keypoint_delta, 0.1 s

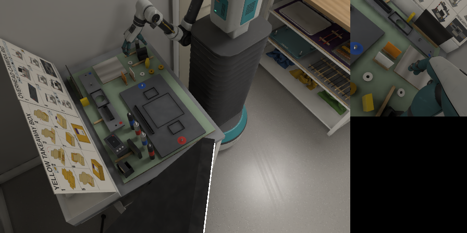R -217 1010 1053, 7 100 5, -81 8 -58, 96, tips 15 -12 123, 23 106 124, 6 106 125, -10 40 67, -21 39 60. Base. Camera 1948, -1 85 53, 100 1 0

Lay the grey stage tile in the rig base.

R501502500500500501500501502t500500500i500500500r500500500l500500500 B500500500
